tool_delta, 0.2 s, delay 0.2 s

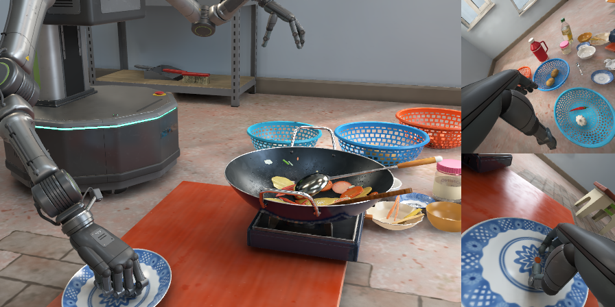R -228 616 921, 2 100 3, 90 0 -44, 14, tips 21 33 128, 21 78 129, 7 52 88, -12 48 78, -25 47 71. L 196 231 2014, 0 100 0, -96 0 30, 114, tips 18 13 147, 25 -124 148, 5 -125 149, -15 -125 145, -33 -123 122. Camera 652, 0 32 95, 100 0 0

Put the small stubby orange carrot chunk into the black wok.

R500499501500500500492t500505500i501492501m500499501r500500500l500500500 L500500500500500500500
